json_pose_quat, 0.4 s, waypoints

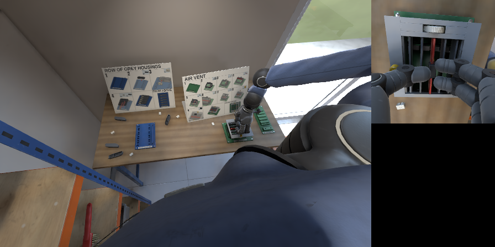R 391 -551 908, -3 1 -100, -94 34 3, 5, tips 0 -15 159, 15 12 161, -15 12 161. Camera 115 -43 1720, 47 -24 -85, -47 -88 0
{"arm": {"position": [0.391, -0.551, 0.908], "rotation": [0.008, 0.573, -0.819, -0.013], "gripper": 0.005, "thumb": [0.000, -0.015, 0.159], "index": [0.015, 0.012, 0.161], "middle": [-0.015, 0.012, 0.161]}}

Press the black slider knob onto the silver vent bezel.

{"arm": {"position": [0.394, -0.552, 0.903], "rotation": [0.024, 0.573, -0.819, -0.032], "gripper": 0.000, "thumb": [0.000, -0.013, 0.158], "index": [0.015, 0.011, 0.160], "middle": [-0.015, 0.010, 0.160]}}
